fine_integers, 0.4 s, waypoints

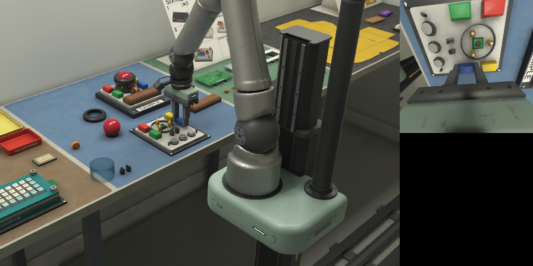R -31 -365 33, 0 0 -100, 0 -100 0, 35. Base. Camera 1028 763 883, -62 -61 -50, -71 70 3
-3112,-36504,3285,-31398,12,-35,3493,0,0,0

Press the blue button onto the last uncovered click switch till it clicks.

-3114,-36501,2571,-31409,13,-32,2495,-23,1,0
